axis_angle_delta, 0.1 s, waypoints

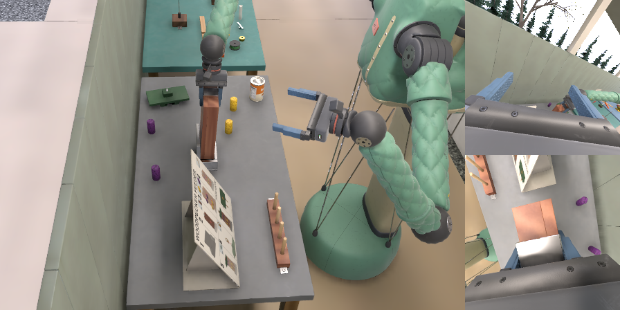R 779 138 313, 5 28 -96, 100 0 5, 54. L 615 617 691, 89 -45 -7, -43 -88 22, 110. Camera 856 1574 1527, -8 -69 -72, -100 8 4

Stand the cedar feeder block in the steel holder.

right position: 0.0 0.4 0.0; rotation: -0.26 -0.43 0.86 0.9; gripper: 4.4
left position: 0.0 0.0 0.0; rotation: 0.60 -0.80 -0.02 0.1
